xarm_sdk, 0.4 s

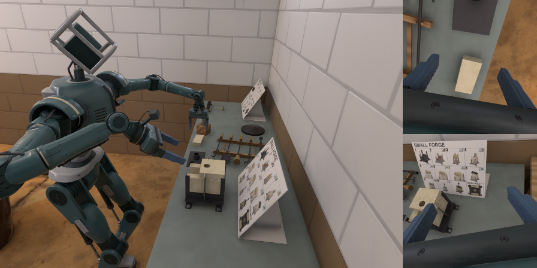R 486 -274 415, 79 30 -54, 36 -93 0, 110. L 469 462 161, 0 0 -100, -100 5 0, 91. Base. Camera 631 -977 826, -9 89 -44, 99 11 2
right.set_servo_cartesian([485.6, -273.5, 414.9, -179.9, -57.5, 20.9])
right.set_gripper_position(850)
left.set_servo_cartesian([468.7, 461.6, 160.8, -179.9, 0.2, -92.9])
left.set_gripper_position(703)
base.move(0.0, 0.0, 0.0)

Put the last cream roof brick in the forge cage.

right.set_servo_cartesian([485.7, -273.5, 414.8, -180.0, -57.4, 20.9])
left.set_servo_cartesian([455.2, 558.0, 135.2, -180.2, 0.6, -93.4])
